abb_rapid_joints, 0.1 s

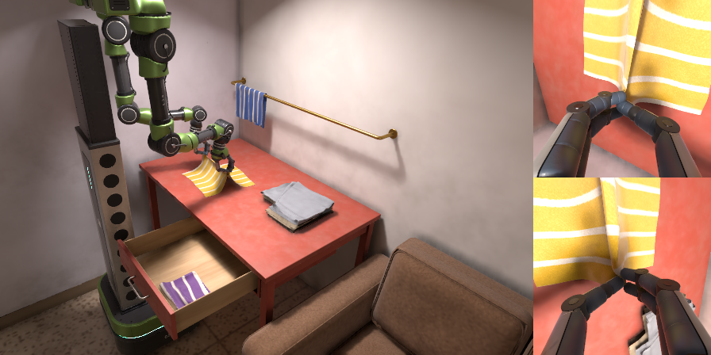R joints -17 -5 95 7 -106 18, 440 -112 891, 40 3 -92, 92 -2 40, 0, tips 0 -6 142, 12 6 144, -12 9 145. L joints -15 -6 96 5 -106 19, 436 133 891, 40 3 -92, -92 -4 -40, 0, tips 0 1 140, 12 -3 144, -12 -3 144. Torso joints 792. Base. Camera -394 -1556 1747, 53 70 -47, 81 -58 4
T_ROB_R: MoveAbsJ [-16.8,-4.7,95.5,7.0,-105.9,17.7], vmax, fine, tool0;
T_ROB_R: g_MoveTo 0.0;
T_ROB_R: Set_thumb [0.0,-5.8,142.2];
T_ROB_R: Set_index [11.5,6.3,144.5];
T_ROB_R: Set_middle [-11.5,8.6,145.0];
T_ROB_L: MoveAbsJ [-15.4,-5.7,96.4,4.7,-106.4,18.9], vmax, fine, tool0;
T_ROB_L: g_MoveTo 0.0;
T_ROB_L: Set_thumb [0.0,1.1,140.5];
T_ROB_L: Set_index [11.5,-3.0,143.6];
T_ROB_L: Set_middle [-11.5,-2.7,143.6];
Set_torso [792.4];
Set_base [0.0,0.0,0.0];

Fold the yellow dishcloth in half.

T_ROB_R: MoveAbsJ [-17.3,-7.2,101.5,5.9,-104.7,18.1], vmax, fine, tool0;
T_ROB_R: Set_thumb [0.0,9.9,133.6];
T_ROB_R: Set_index [11.5,-6.0,138.2];
T_ROB_R: Set_middle [-11.5,-5.9,138.7];
T_ROB_L: MoveAbsJ [-16.7,-8.2,102.5,2.9,-105.4,20.1], vmax, fine, tool0;
T_ROB_L: Set_thumb [0.0,-11.6,133.2];
T_ROB_L: Set_index [11.5,6.9,138.4];
T_ROB_L: Set_middle [-11.5,9.2,137.6];
Set_base [0.0,-0.1,0.0];
